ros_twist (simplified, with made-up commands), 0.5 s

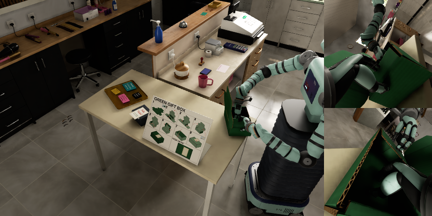R 445 -42 876, 7 -2 -100, 16 99 -1, 30, tips 13 19 104, 18 60 106, 3 61 106. L 430 89 942, 33 -37 -87, -14 89 -44, 50, tips 12 -8 105, 17 -72 105, 4 -70 105. Base. Camera 728 1325 2113, 14 -74 -65, -99 -16 -2

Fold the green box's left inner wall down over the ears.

right_twist: {linear: {x: 0.000, y: 0.000, z: 0.000}, angular: {x: 0.00, y: 0.00, z: 0.00}}
right_gripper: {position: 0.035}
right_thumb: {thumb_x: 0.000, thumb_y: -0.002, thumb_z: 0.000}
right_index: {index_x: 0.000, index_y: 0.000, index_z: 0.000}
right_middle: {middle_x: 0.000, middle_y: 0.000, middle_z: 0.000}
left_twist: {linear: {x: 0.000, y: -0.002, z: -0.027}, angular: {x: 0.56, y: 0.06, z: 0.01}}
left_gripper: {position: 0.030}
left_thumb: {thumb_x: 0.001, thumb_y: -0.002, thumb_z: 0.000}
left_index: {index_x: 0.000, index_y: 0.000, index_z: 0.000}
left_middle: {middle_x: 0.000, middle_y: 0.000, middle_z: 0.002}
cmd_vel: {linear: {x: 0.000, y: 0.000}, angular: {z: 0.000}}
